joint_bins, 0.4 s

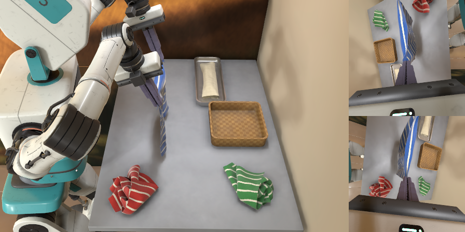R joints 144 30 -100 110 -58 80 -8, 386 -57 276, 34 13 -93, 94 -10 33, 2. L joints 123 52 -80 111 -67 97 -32, 410 178 276, 30 -21 -93, -94 10 -33, 2. Torso joints 302. Base. Camera 357 -829 938, 8 72 -68, 99 -10 0

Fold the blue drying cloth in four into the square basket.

124 131 125 134 128 123 129 0 122 132 126 132 128 127 127 2 128 128 128 128
